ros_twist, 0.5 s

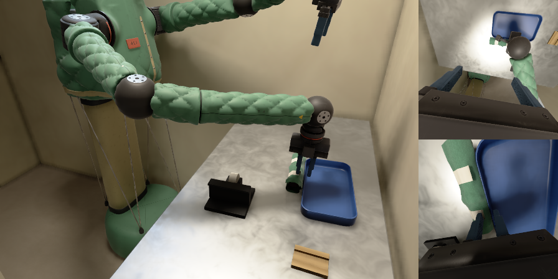R 968 -239 56, -5 0 -100, 99 11 -5, 24. L 948 -144 453, -18 8 -98, -1 -100 -8, 110. Base. Camera 1059 -1034 579, -42 78 -47, 89 46 -4

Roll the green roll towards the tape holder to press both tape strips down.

right_twist: {linear: {x: -0.012, y: 0.043, z: 0.033}, angular: {x: -0.03, y: -0.04, z: -0.99}}
right_gripper: {position: 0.030}
left_twist: {linear: {x: 0.000, y: 0.000, z: 0.000}, angular: {x: 0.00, y: 0.00, z: 0.00}}
left_gripper: {position: 0.110}
cmd_vel: {linear: {x: 0.000, y: 0.000}, angular: {z: 0.000}}
